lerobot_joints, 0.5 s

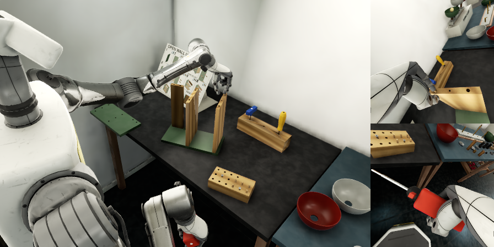R joints 15 27 -63 127 12 -110 107, 371 -86 827, -30 25 -92, 76 -52 -39, 0, tips 17 40 129, 24 57 132, 6 49 131, -11 58 130. L joints 49 34 -13 74 45 -77 -3, 806 340 1050, 2 0 -100, -94 34 -2, 4, tips 16 -35 134, 17 -64 135, 7 -47 80, -10 -43 71. Torso joints 822. Base. Camera 96 -550 1736, 40 68 -61, 87 -50 0
{"right_j1.pos": 14.7, "right_j2.pos": 27.2, "right_j3.pos": -62.5, "right_j4.pos": 127.2, "right_j5.pos": 11.5, "right_j6.pos": -109.7, "right_j7.pos": 106.8, "right_grip.pos": 0, "right_thumb_x.pos": 17.3, "right_thumb_y.pos": 40.3, "right_thumb_z.pos": 129.1, "right_index_x.pos": 24.2, "right_index_y.pos": 57.3, "right_index_z.pos": 131.6, "right_middle_x.pos": 6.2, "right_middle_y.pos": 49.4, "right_middle_z.pos": 130.8, "right_ring_x.pos": -11.2, "right_ring_y.pos": 57.5, "right_ring_z.pos": 129.7, "left_j1.pos": 48.5, "left_j2.pos": 34.1, "left_j3.pos": -13.3, "left_j4.pos": 73.7, "left_j5.pos": 44.7, "left_j6.pos": -76.6, "left_j7.pos": -2.7, "left_grip.pos": 4, "left_thumb_x.pos": 16.0, "left_thumb_y.pos": -35.1, "left_thumb_z.pos": 134.4, "left_index_x.pos": 16.9, "left_index_y.pos": -63.7, "left_index_z.pos": 135.3, "left_middle_x.pos": 7.1, "left_middle_y.pos": -47.4, "left_middle_z.pos": 79.8, "left_ring_x.pos": -10.4, "left_ring_y.pos": -43.2, "left_ring_z.pos": 71.0, "t1.pos": 821.9, "forward.pos": 0.0, "left.pos": 0.0, "turn_left.pos": 0.0}

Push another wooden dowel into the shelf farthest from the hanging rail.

{"right_j1.pos": 14.6, "right_j2.pos": 27.3, "right_j3.pos": -62.6, "right_j4.pos": 127.8, "right_j5.pos": 11.2, "right_j6.pos": -110.0, "right_j7.pos": 106.9, "right_grip.pos": 0, "right_thumb_x.pos": 11.3, "right_thumb_y.pos": 60.2, "right_thumb_z.pos": 122.1, "right_index_x.pos": 22.0, "right_index_y.pos": 44.4, "right_index_z.pos": 126.6, "right_middle_x.pos": 6.0, "right_middle_y.pos": 49.3, "right_middle_z.pos": 129.9, "right_ring_x.pos": -11.1, "right_ring_y.pos": 55.4, "right_ring_z.pos": 128.7, "left_j1.pos": 48.3, "left_j2.pos": 34.0, "left_j3.pos": -13.5, "left_j4.pos": 79.5, "left_j5.pos": 43.8, "left_j6.pos": -81.7, "left_j7.pos": 1.6, "left_grip.pos": 6, "left_thumb_x.pos": 16.4, "left_thumb_y.pos": -34.9, "left_thumb_z.pos": 134.5, "left_index_x.pos": 15.9, "left_index_y.pos": -68.1, "left_index_z.pos": 136.4, "left_middle_x.pos": 7.0, "left_middle_y.pos": -47.5, "left_middle_z.pos": 79.3, "left_ring_x.pos": -10.4, "left_ring_y.pos": -43.2, "left_ring_z.pos": 70.8, "t1.pos": 821.4, "forward.pos": 0.0, "left.pos": 0.1, "turn_left.pos": 0.0}
